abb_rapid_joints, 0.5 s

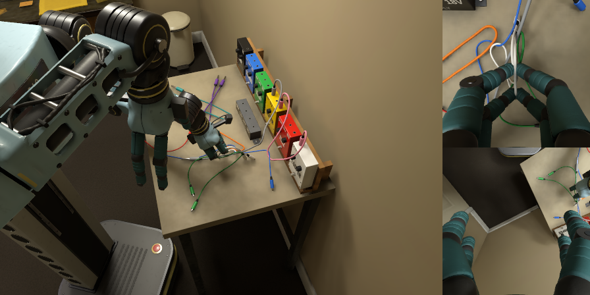R joints 123 21 -92 92 121 -98 -18, 410 -31 445, 0 0 -100, 0 100 0, 112, tips 19 -66 131, 19 66 131, -19 66 131, -19 -66 131. L joints -5 17 -12 122 0 -98 135, 424 251 87, 32 17 -93, 47 -88 0, 0, tips 18 5 132, 19 -8 132, -19 -5 132, -19 5 132. Torso joints 757. Base. Camera 604 -349 888, -17 60 -78, 97 23 -4
T_ROB_R: MoveAbsJ [122.9,21.2,-92.4,91.8,121.1,-98.4,-17.7], vmax, fine, tool0;
T_ROB_R: g_MoveTo 111.7;
T_ROB_R: Set_thumb [18.6,-65.9,131.2];
T_ROB_R: Set_index [18.6,65.7,131.2];
T_ROB_R: Set_middle [-18.6,65.7,131.2];
T_ROB_R: Set_ring [-18.6,-65.7,131.2];
T_ROB_L: MoveAbsJ [-4.6,16.7,-12.4,122.2,0.5,-98.2,134.8], vmax, fine, tool0;
T_ROB_L: g_MoveTo 0.0;
T_ROB_L: Set_thumb [18.3,4.8,132.0];
T_ROB_L: Set_index [18.6,-7.9,132.0];
T_ROB_L: Set_middle [-18.6,-5.4,131.6];
T_ROB_L: Set_ring [-18.6,4.9,131.7];
Set_torso [756.7];
Set_base [0.0,0.0,0.0];

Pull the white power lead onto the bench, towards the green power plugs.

T_ROB_R: MoveAbsJ [122.8,21.2,-92.4,91.8,121.0,-98.3,-17.8], vmax, fine, tool0;
T_ROB_L: MoveAbsJ [-9.0,16.8,-15.5,128.3,-2.0,-100.6,137.9], vmax, fine, tool0;
T_ROB_L: g_MoveTo 0.2;
T_ROB_L: Set_thumb [18.5,-18.7,117.8];
T_ROB_L: Set_index [18.6,25.8,109.8];
T_ROB_L: Set_middle [-18.6,25.7,110.3];
T_ROB_L: Set_ring [-18.6,-26.0,110.3];
Set_base [0.0,-0.1,0.0];
